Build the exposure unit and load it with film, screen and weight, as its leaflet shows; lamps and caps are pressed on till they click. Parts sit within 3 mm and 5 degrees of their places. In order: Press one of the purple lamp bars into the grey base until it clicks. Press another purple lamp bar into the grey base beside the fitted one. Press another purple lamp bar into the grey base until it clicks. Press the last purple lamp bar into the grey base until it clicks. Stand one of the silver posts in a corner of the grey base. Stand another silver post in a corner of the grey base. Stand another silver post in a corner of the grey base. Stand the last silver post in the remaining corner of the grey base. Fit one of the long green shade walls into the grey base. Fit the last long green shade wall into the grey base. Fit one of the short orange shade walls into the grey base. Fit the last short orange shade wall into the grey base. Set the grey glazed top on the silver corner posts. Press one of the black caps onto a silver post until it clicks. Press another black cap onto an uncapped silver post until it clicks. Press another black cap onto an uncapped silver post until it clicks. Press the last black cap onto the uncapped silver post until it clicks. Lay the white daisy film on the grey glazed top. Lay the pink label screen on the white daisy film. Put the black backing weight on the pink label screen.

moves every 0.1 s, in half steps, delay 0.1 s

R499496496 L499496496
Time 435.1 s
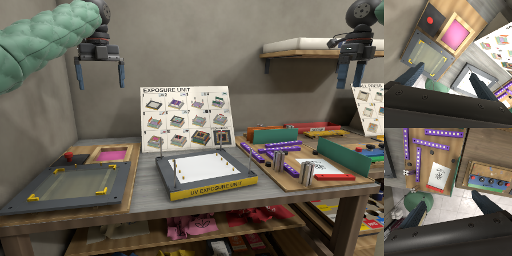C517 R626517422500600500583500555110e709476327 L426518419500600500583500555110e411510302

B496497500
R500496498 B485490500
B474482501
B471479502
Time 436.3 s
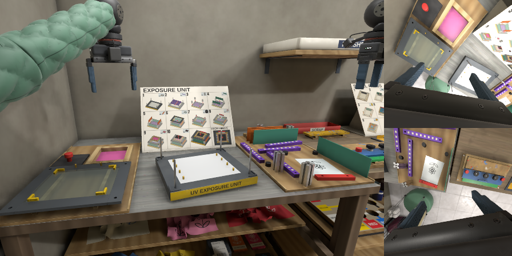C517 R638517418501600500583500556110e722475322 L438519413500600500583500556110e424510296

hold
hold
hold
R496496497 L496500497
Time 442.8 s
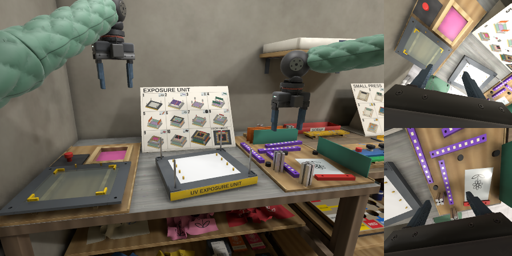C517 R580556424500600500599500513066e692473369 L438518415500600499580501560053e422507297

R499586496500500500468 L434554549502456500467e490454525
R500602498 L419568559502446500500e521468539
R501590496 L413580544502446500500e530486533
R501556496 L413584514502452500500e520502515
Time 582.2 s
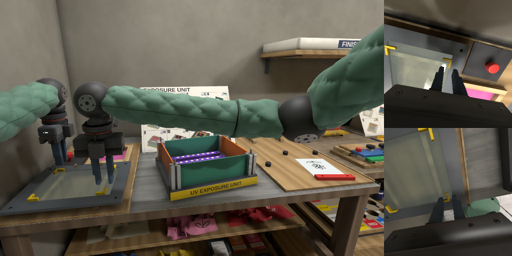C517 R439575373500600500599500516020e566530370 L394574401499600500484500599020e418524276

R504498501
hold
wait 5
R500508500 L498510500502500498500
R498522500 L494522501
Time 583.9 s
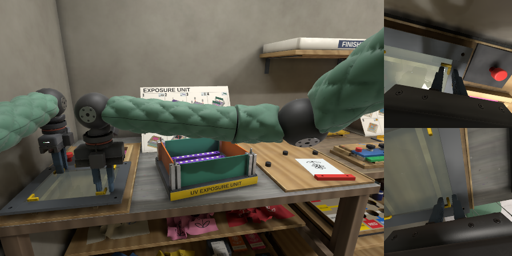C517 R439581373500600500599500516020e566532368 L393581401500600501484499599020e420526276

R502496500500500500480 L502496500500500500480
hold
hold
hold
hold
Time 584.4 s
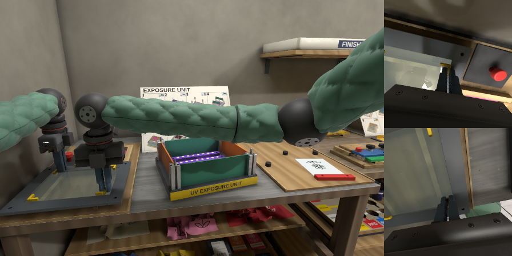C517 R439581373500600500599500516006e565532368 L393581402500600501484499599006e420525277

hold
R502490498 L504490499
R504480499 L506478499
R508456501 L508456499
R512432502 L512430502
R518414505 L518412503
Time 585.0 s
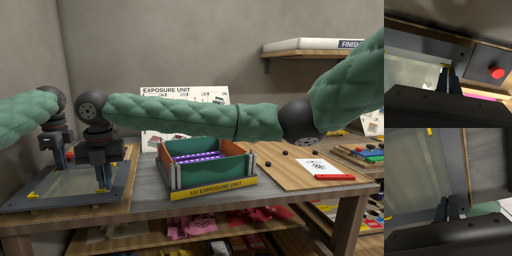C517 R440578373500600500599500516006e566531369 L393578402500600501484500599006e419525276

R527410506e506474527 L527410506
R543420512e520474529 L543422510e502476531
R560434519500498500500e540480528 L559434514500498500500
R577450525500496500500e559486527 L574448517
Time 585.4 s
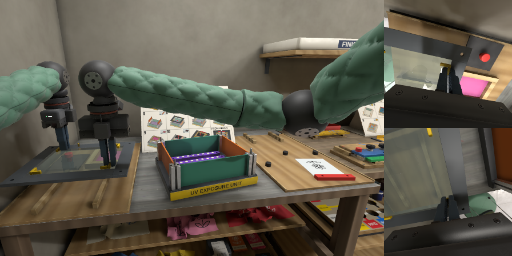C517 R445561375500600500599500516006e570527375 L399561403500600501483499599006e418523278

R589470527498494500500e573486527 L586470518500496500500
R595484530498494500500e587466543 L592484519500496500500
R596490532500496500500e591462541 L592490521500496500500
R596494532500496500500e591474525 L594494522500496500500
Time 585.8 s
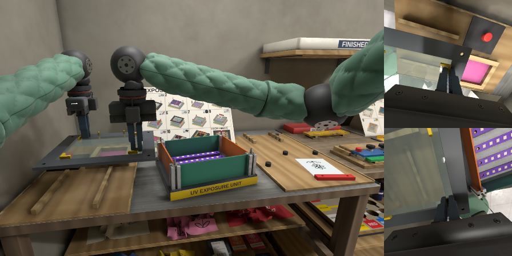C517 R466555381500600500598500521006e593521384 L418554408500600501479499598006e425525283

R595496530500496500500e587484513 L590494519498496500500
R595494528500494500500 L590494517500496500500
R595496530 L592494517500496500500
R593494528500496500500 L589494517500496498500
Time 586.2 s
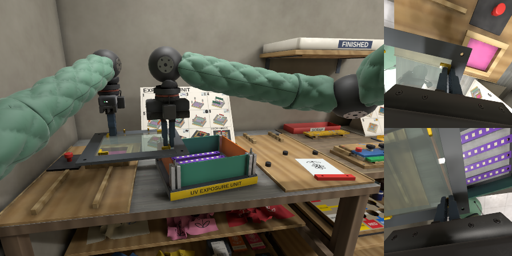C517 R486555388500600500597500524006e614517386 L438554413499600501476499597006e435527289

R593494530500496500500 L590494517500496498500
R593496529500496500500 L590494517500496498500
R593496529500496500500e583470498 L590494519e549492539
R591496529500496500500e583466496 L590494517498498498500e549490539
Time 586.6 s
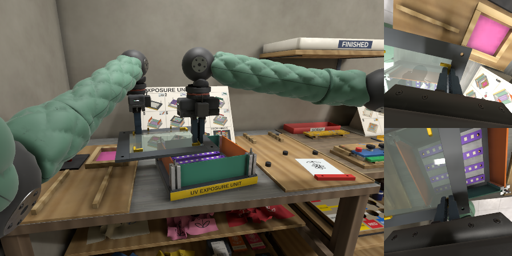C517 R504555394500600501596500527006e629514385 L455554417500600501472499596006e444529293

R593494529500496500500e582464494 L590492517498496498500e555490540
R587494527500496500500e576466491 L585492516500496500500e555490538
R577494523500496500500 L575494515e550490533
R558496518 L557496510500498498500e540490528
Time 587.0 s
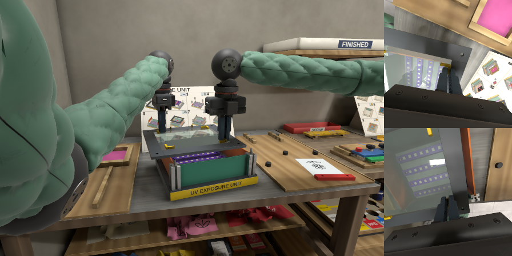C517 R524555400500600500595500531006e649506383 L474554421499600501469499595006e454529299

R535500511 L534500503
R514502504 L514500498
L505498497
hold
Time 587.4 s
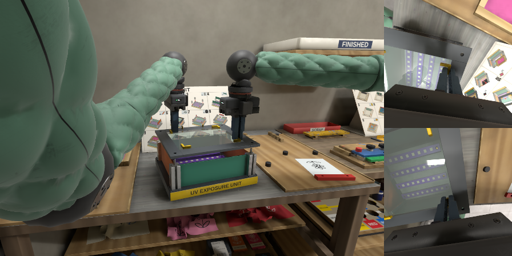C517 R533556403500600500595500532006e657502382 L482555423500600501468499595006e459529301

hold
R500494498500500500500
hold
hold
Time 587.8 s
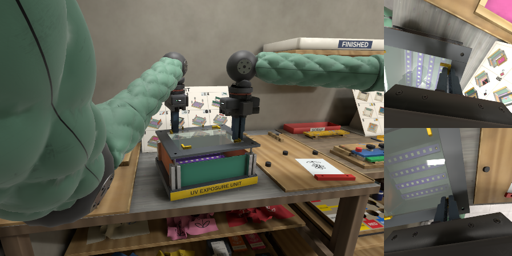C517 R533556403500600500595500532006e657502381 L483555424500600501468499595006e459529301

hold
L499494496
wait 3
R494504499 L496502497
R492512499 L494510497
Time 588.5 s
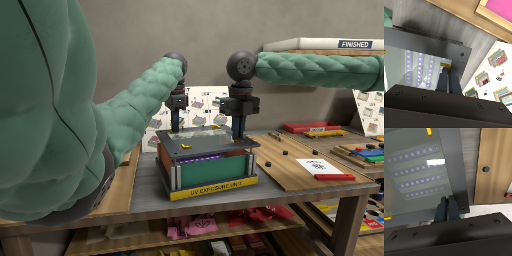C517 R533556403500600500595500532006e657502382 L483555424500600501468499595006e459529301

R494514499 L495514495
R496510499 L499510496
R496504497 L499504496
hold
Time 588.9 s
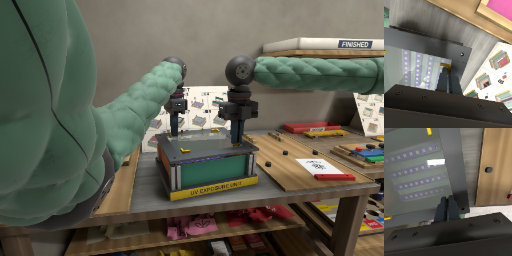C517 R532560403500600500595500532006e656503381 L482559424500600501468499595006e459530301

hold
R498494500
hold
R498500498 L501500496
R498508498 L499506496
R496510499 L499510496
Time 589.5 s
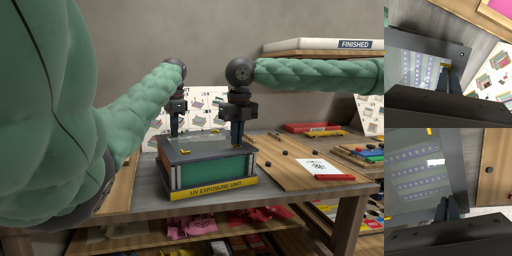C517 R532560403500600500595500532006e656504381 L482560424500600501468499595006e459530301

R496510499 L499508496
L499502496
L501498496
hold
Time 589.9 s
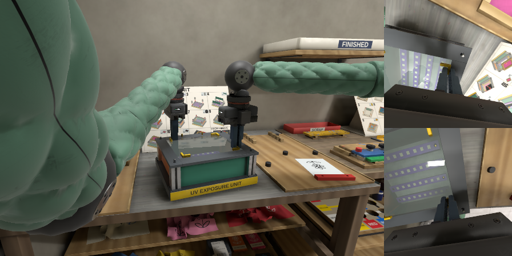C517 R532562403500600500595500532006e656504381 L482562424500600501468499595006e460531300

hold
R498502498502500500510 L501498496500502500510
hold
hold
R498502498 L496498497
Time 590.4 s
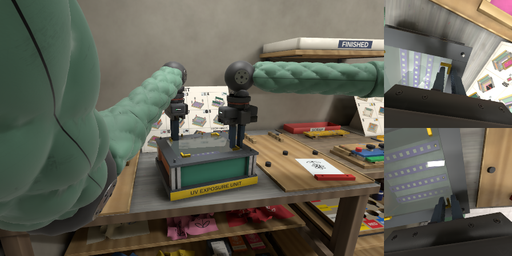C517 R532563403500600500595500532016e656505381 L482562424500600500468500595016e460531300

R498494498 L496490497
R498480498 L496476497
R504462501500502500514 L488462496500500500518
R512450504 L474454496
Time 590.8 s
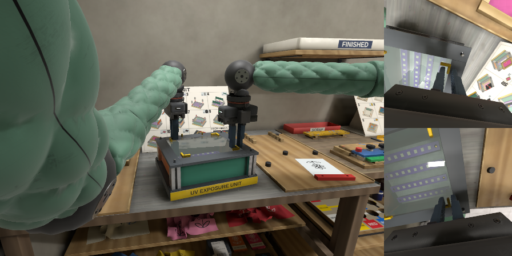C517 R532560403500600500595500532026e656503381 L482560424500600500469500595016e459530301

R521456509500492500500 L450468495500504500500e470474510
R529474512500476500500 L422494493500506500500e457476502
R544500520500460500500 L400518494500508500500
R564524531500446500500 L390530494500508498500
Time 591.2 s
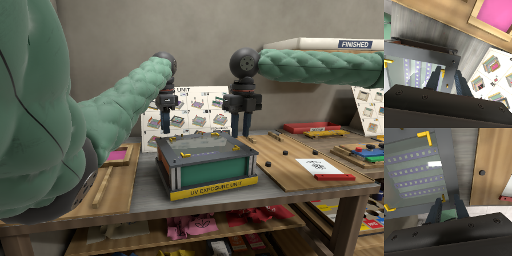C517 R536553406500600500592500539030e660499382 L472555423500600500471500596034e453528300

R585540542500436500500 L382534493500510500500
R594546548502432500500 L384534493500510500500
R592548548502432500500 L384534493502508500500e458472500
R577548537500436500500 L386532494502508500500
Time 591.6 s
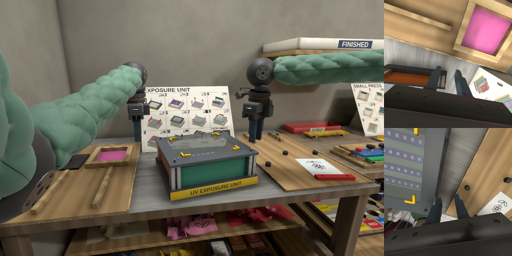C517 R553562415500600500566500576030e673490378 L447563423500600500478500598034e443525296

R557550528500452500500 L396536493500508500500
R536554517500474500500 L420544495500506500500
R519554507500490500500 L448542497502504500500
R508542503e485518504 L476536497
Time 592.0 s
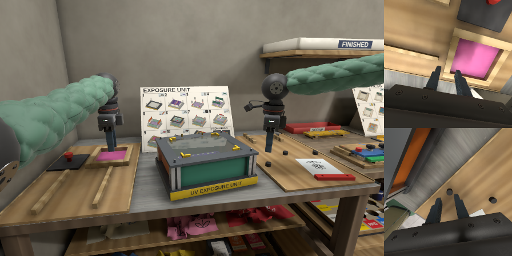C517 R567575422500600500535501594030e680487374 L424574422501600500483500599034e435521295

R502524498 L494522497
L501508496
hold
hold
